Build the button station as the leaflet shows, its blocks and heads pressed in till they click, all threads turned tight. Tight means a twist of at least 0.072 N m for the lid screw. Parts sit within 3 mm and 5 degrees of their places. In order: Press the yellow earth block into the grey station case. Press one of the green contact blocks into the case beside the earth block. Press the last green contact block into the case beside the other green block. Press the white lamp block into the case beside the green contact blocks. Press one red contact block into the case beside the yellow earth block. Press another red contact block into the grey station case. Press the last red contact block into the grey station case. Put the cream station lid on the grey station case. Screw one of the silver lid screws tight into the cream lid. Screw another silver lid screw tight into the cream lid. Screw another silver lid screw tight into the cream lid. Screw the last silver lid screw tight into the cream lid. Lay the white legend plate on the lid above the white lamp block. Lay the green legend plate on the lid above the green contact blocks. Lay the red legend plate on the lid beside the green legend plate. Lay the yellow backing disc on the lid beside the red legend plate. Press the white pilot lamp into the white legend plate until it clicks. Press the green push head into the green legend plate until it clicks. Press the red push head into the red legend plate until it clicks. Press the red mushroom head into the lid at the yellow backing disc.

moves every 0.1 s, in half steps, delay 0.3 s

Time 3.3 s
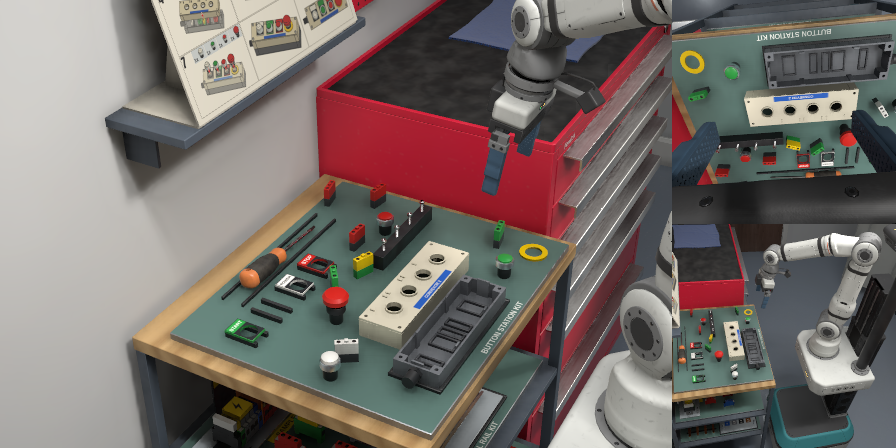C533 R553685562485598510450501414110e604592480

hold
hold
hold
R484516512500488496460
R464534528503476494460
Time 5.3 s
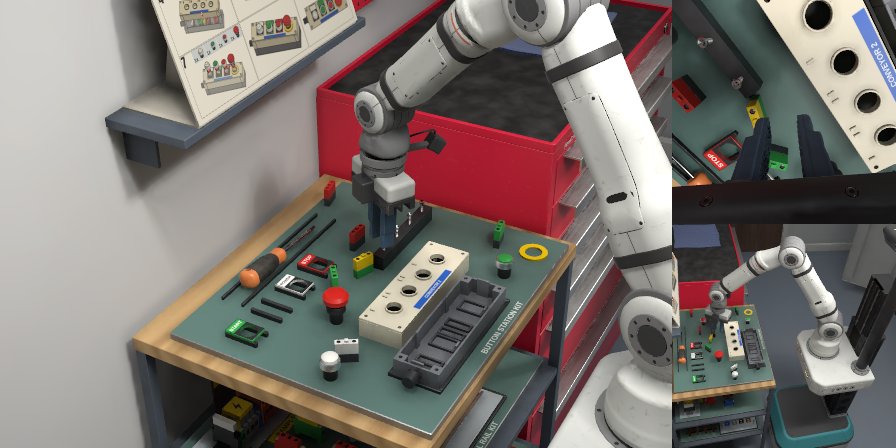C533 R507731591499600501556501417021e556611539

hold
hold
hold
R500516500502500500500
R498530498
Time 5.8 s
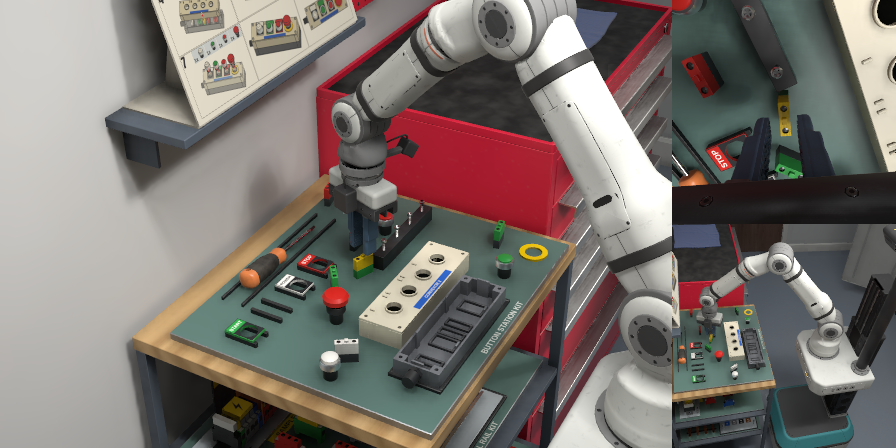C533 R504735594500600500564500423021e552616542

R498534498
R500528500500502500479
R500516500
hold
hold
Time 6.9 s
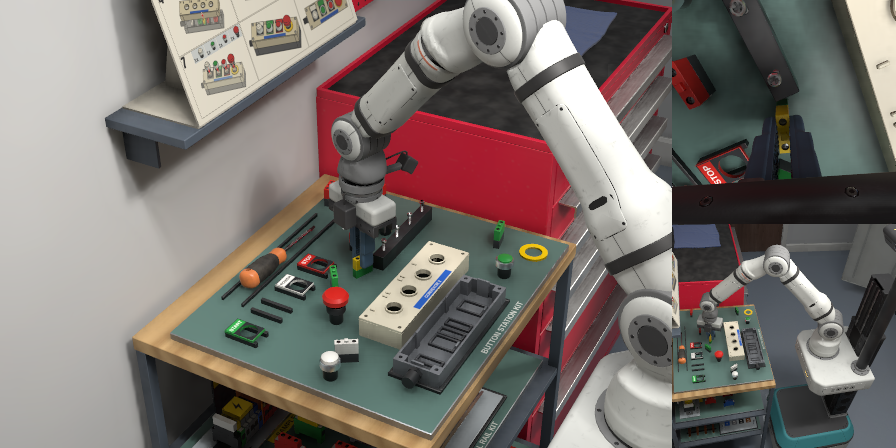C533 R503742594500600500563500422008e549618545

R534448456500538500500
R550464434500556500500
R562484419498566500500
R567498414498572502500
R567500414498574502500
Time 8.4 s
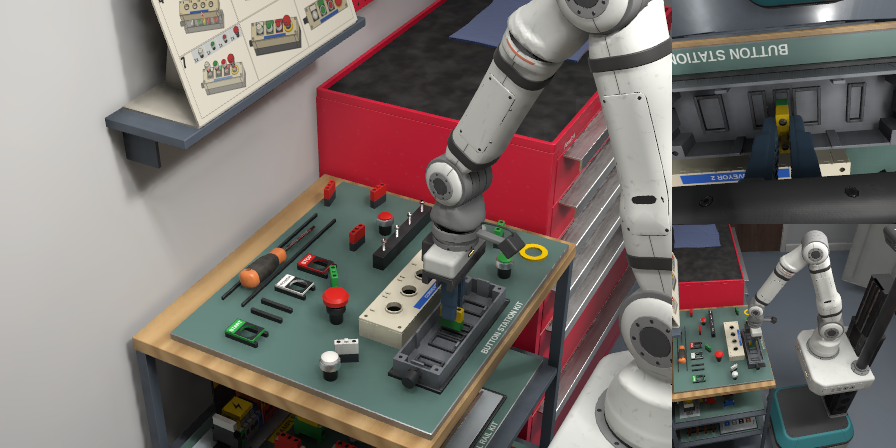C533 R536737553500600500450500414008e570598520

R500504502
R502508502498500498500
R502512502
R500514500
R500514500
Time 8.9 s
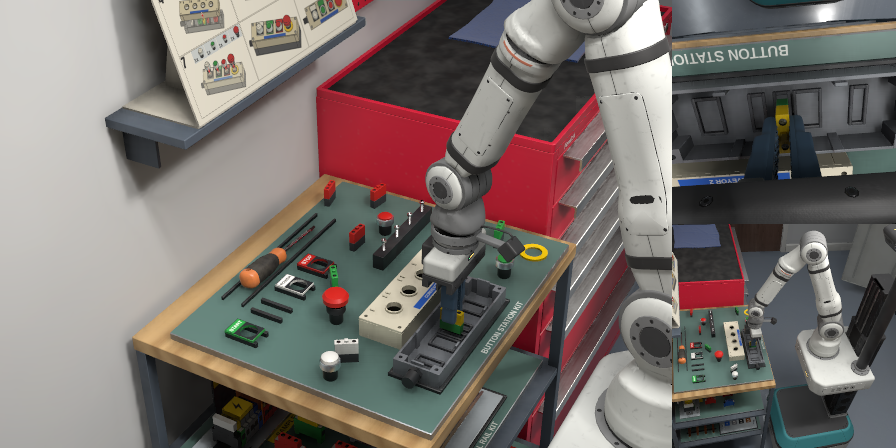C533 R536738553500600500450500414008e569599521

R500516500
R500520500
R500526500
R500528500
R500526500
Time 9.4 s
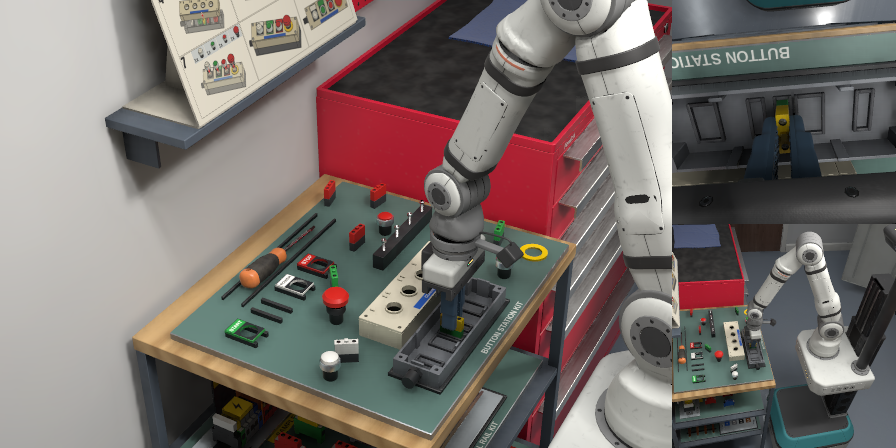C533 R536741553501600499450500414008e567600523

R500510500
R500496500
R500492500
hold
hold
hold
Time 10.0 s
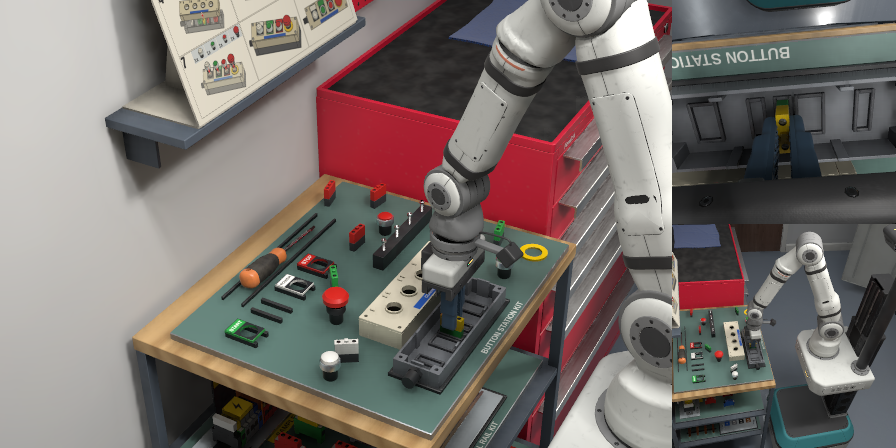C533 R536741553501600499450500414008e567600522

R500500500
R500504500500500500510
R500504500500500500506
hold
hold
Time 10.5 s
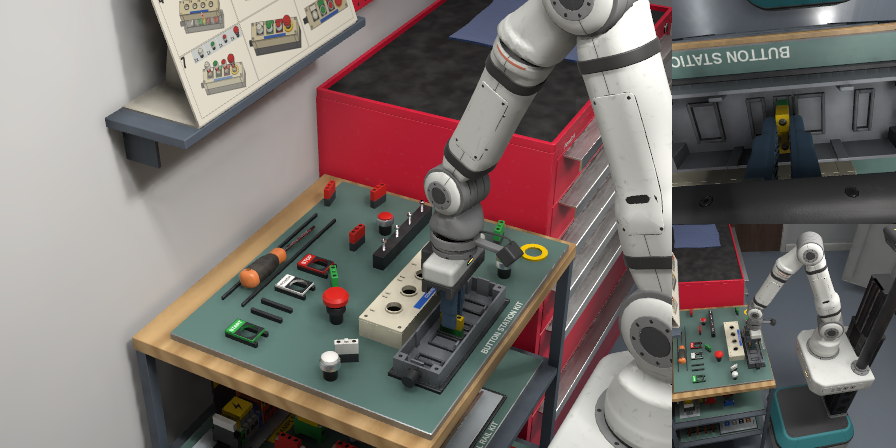C533 R536741553501600500450500414008e567600523

R500496500
R500478500
R502462502500500500530
R508466515
R514480534500498500500
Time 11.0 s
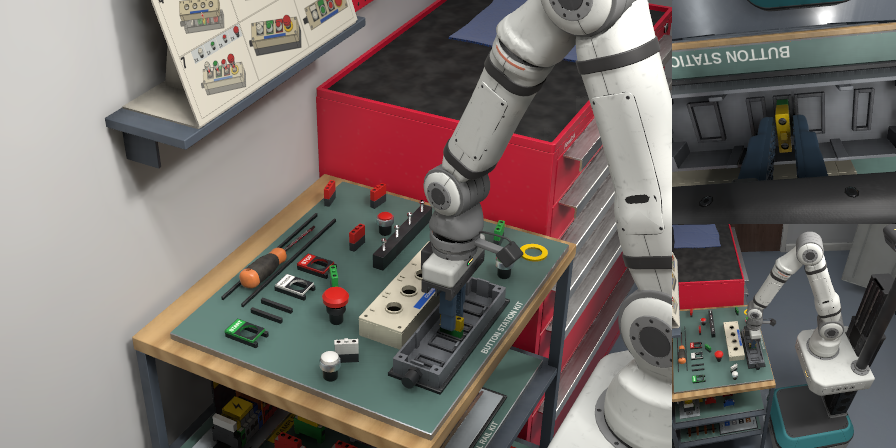C533 R536739553501600499450500414014e568599521

R524494563500494500500
R536500587500492500500
R540502600500490500500
R540500602502490500500
R542500602502490500500
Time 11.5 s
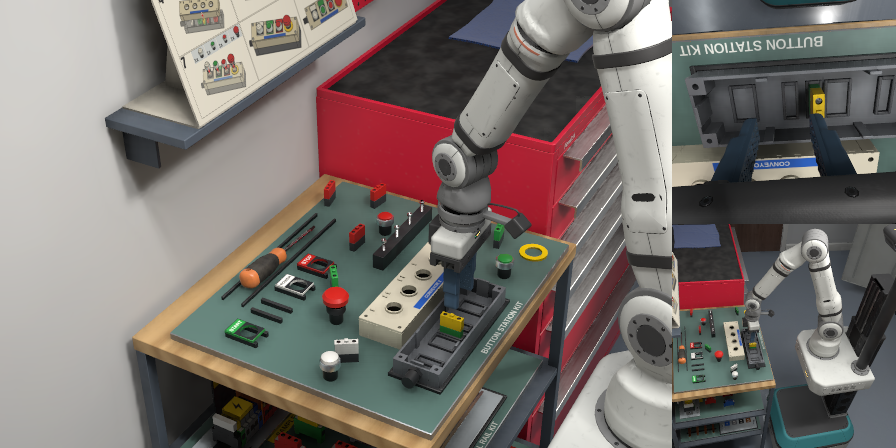C533 R541734566500600499453499412044e573599524

R542502604502490498500
R542502604502490498500
R540502602502490500500
R540500600500492500500
R539500593500492498500
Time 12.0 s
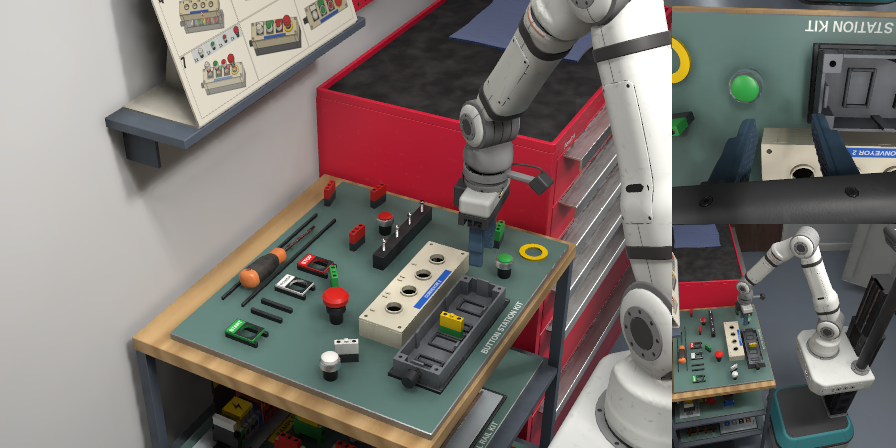C533 R551735593500600500461500408044e576604539

R530500570502494498500
R519500545502496500500
R507500521
hold
hold
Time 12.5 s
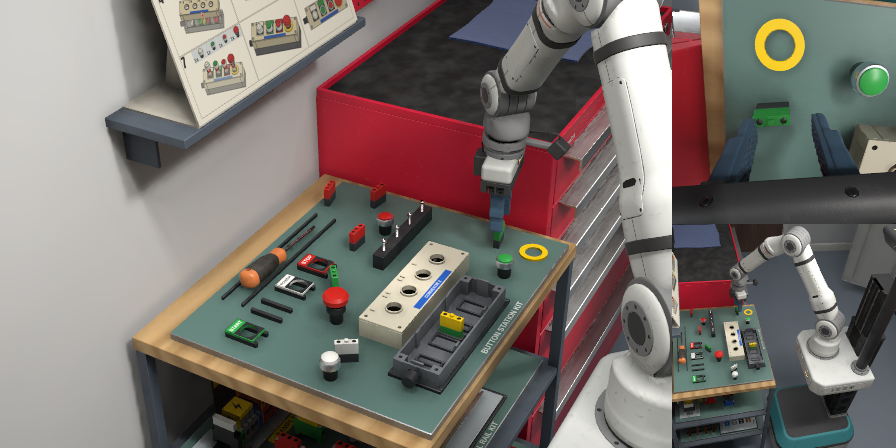C533 R560735614500600500467500405044e579610551

hold
R500500500
hold
R500508500
R498524502500504500500
R496532501500506498500
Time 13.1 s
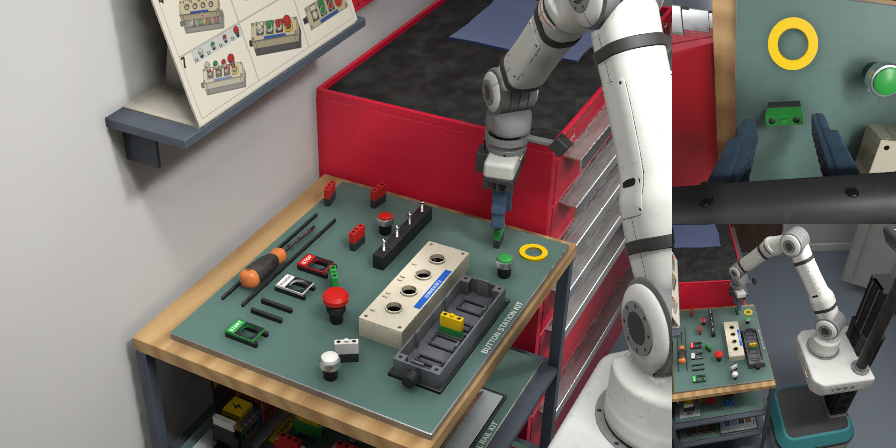C533 R560735615500600500468500405044e579611551

R498530502
R500520500500502500460
R502510498500500502460
R500502500500500500460
R500498500500500500465
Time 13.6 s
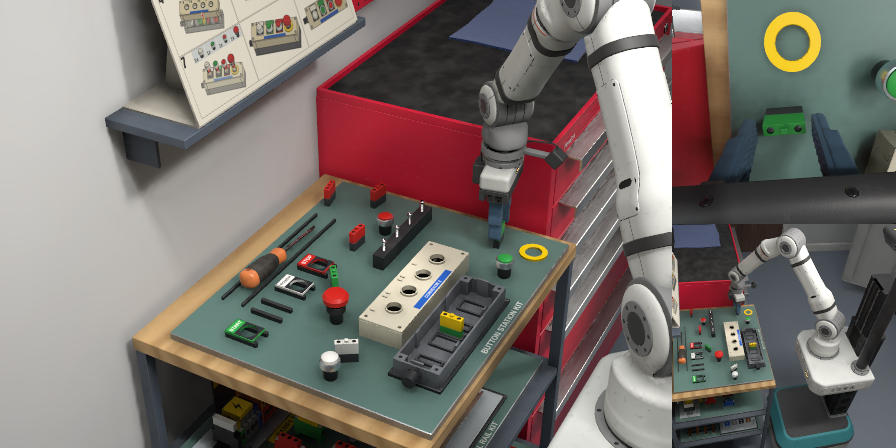C533 R559742615501600500465500406044e578614555

hold
hold
R500488500
R498470498
R492460481500490500500
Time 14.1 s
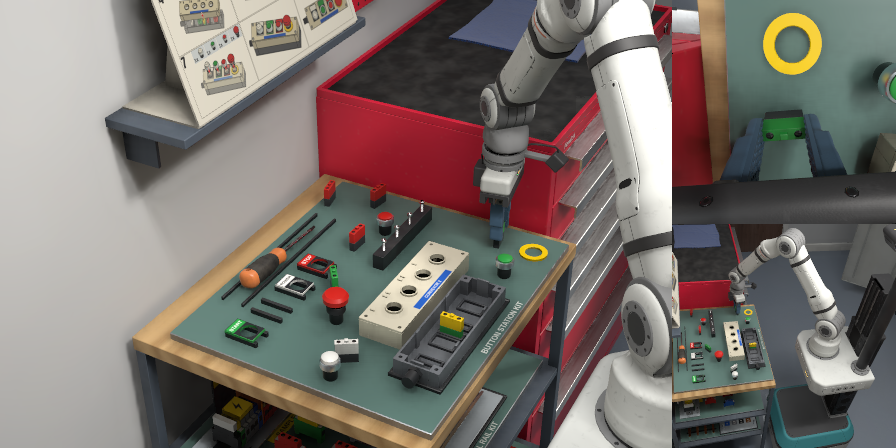C533 R560742615500600500465500406032e578614555

R482464451500472500500
R471474426500454500500
R463482407500442500500
R458486398500438500500
R457486394500436500500
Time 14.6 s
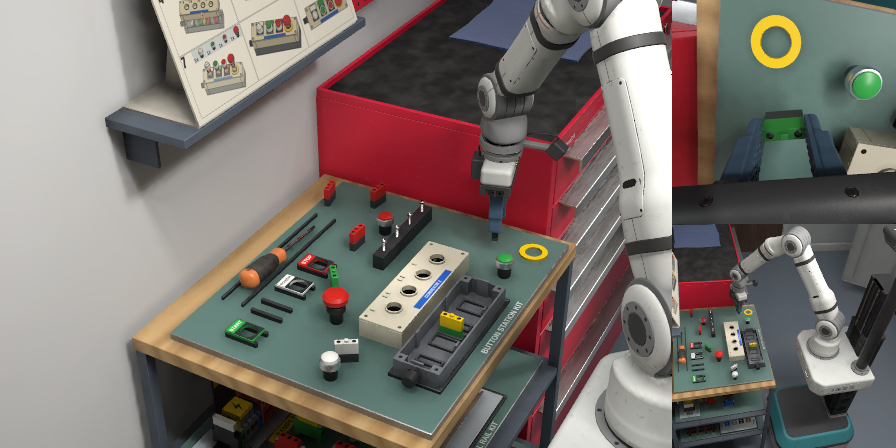C533 R556734606500600500483500401032e578607545

R459486394498436500500
R459488394498436500500
R458488396498436500500
R459486394498436500500
R458486396500438500500
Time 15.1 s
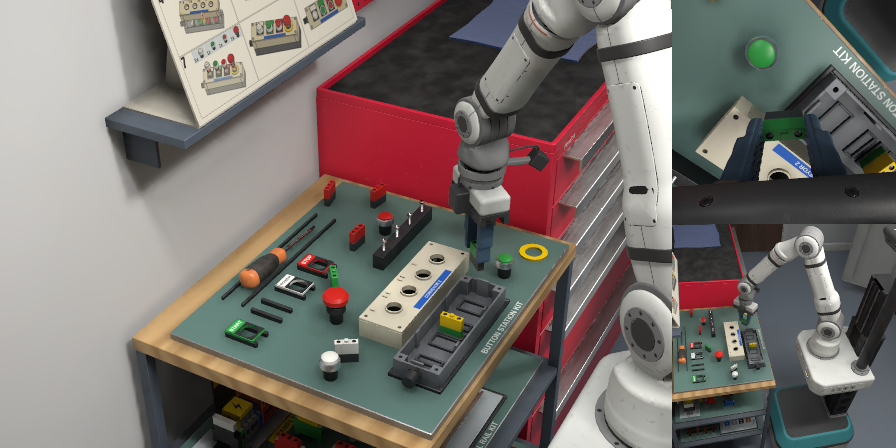C533 R545730578500600500541500409032e576599528

R460488400500440502500
R468504419498450502500
R478530449498468500500
R487546476498484500500
R495546493
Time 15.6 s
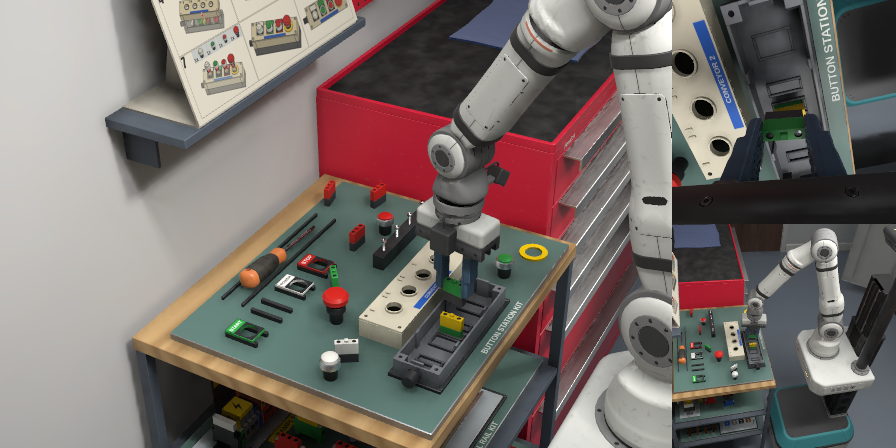C533 R535728552500600501583501444032e576595513

R500532498
hold
R500502500
hold
hold
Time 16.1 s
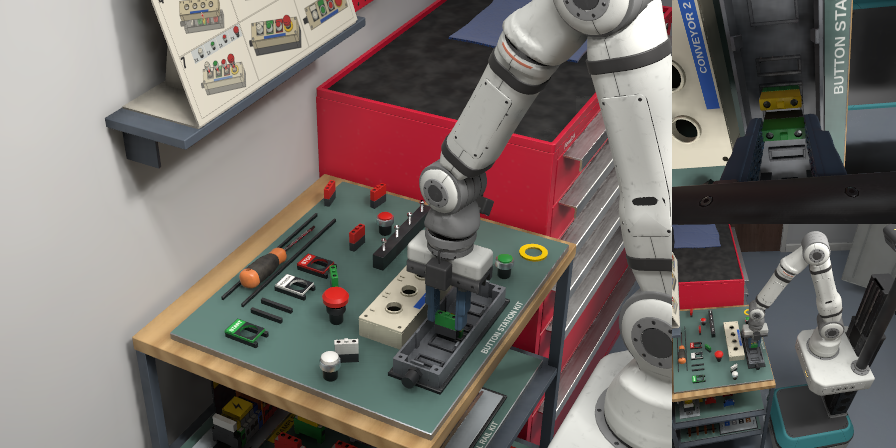C533 R534737549500600500586500450032e569598518

R500504502
R500510504
R500514504
R500514502
R500516500
R500516500
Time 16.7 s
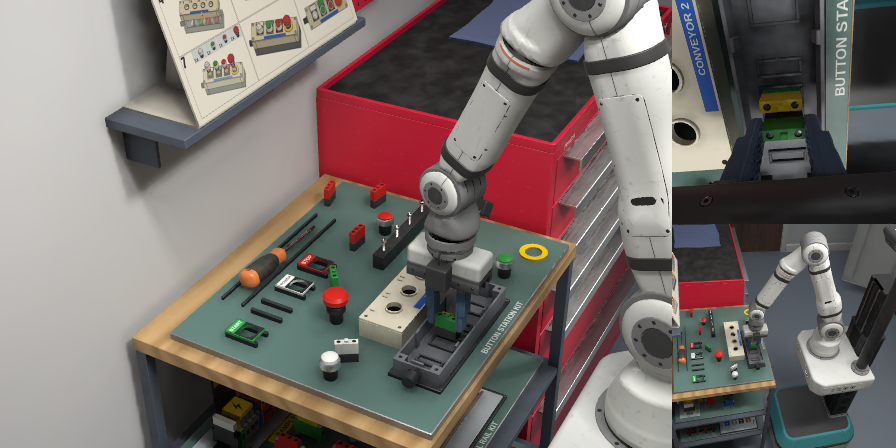C533 R534738550500600500586500450032e568599519

R500522500
R500526502
R500526502
R500524502
R500510502
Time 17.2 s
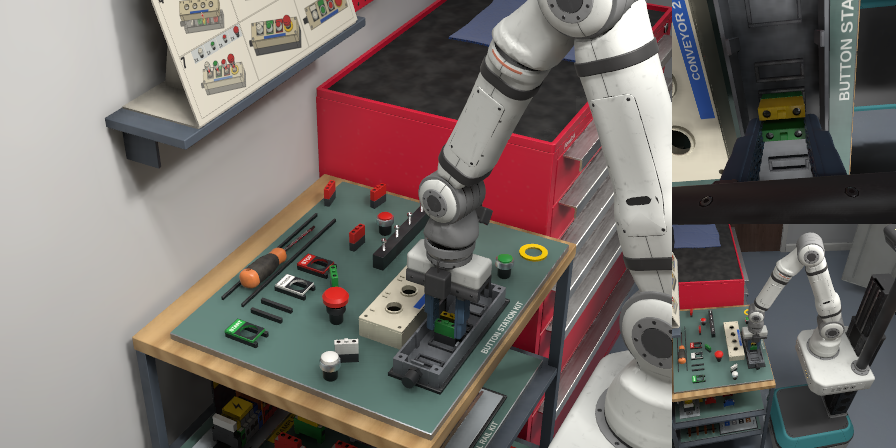C533 R534741549500600500586500450032e566600521

R500494502
R500490502
hold
hold
hold
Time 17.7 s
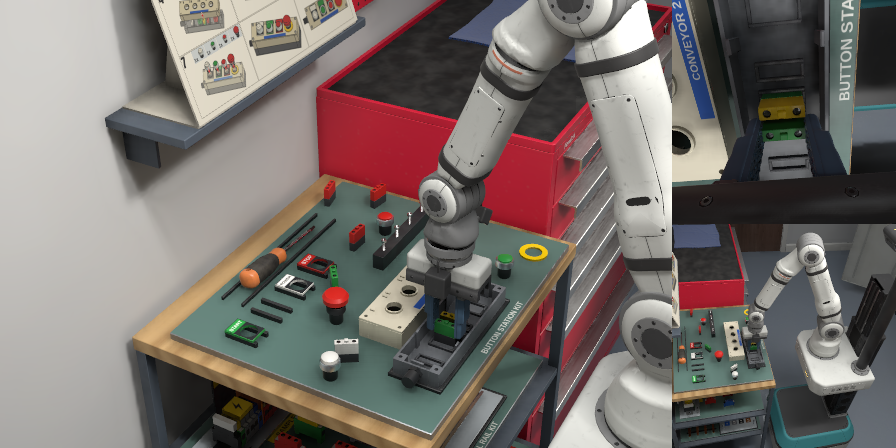C533 R534740550500600499586499450032e567599520

R500500500
R500502500502500500510
R500502502502500500506
hold
hold
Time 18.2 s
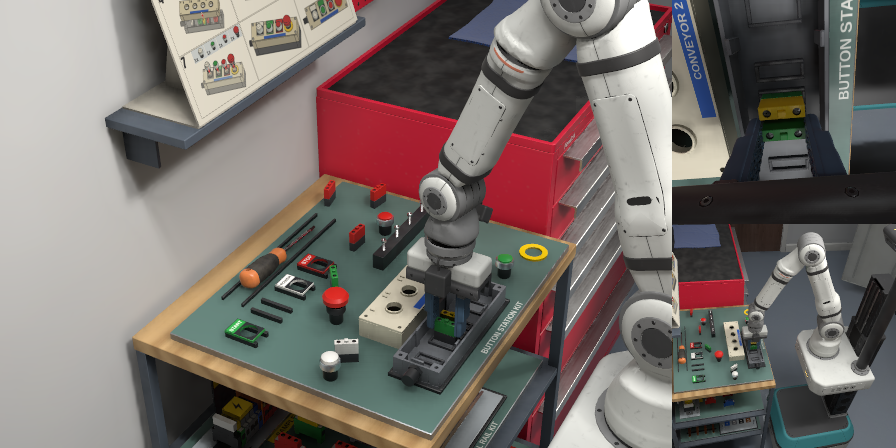C533 R534740550500600500586500450032e566599520

R500496498
R502480498
R500464502500502500506
R487466510500508500500
R471480523500518500500
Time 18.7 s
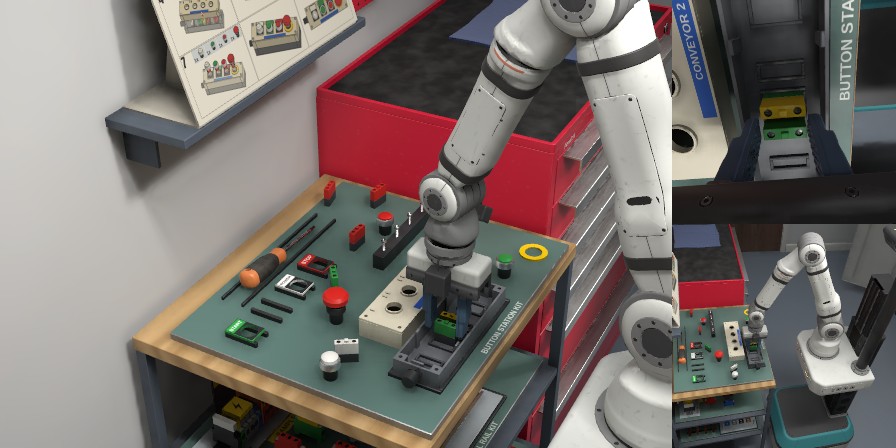C533 R534739550500600500586500450038e568598519

R446494542500532500500
R426500557498542500500
R415502566498548500500
R413502568500550500500
R415502568502550500500
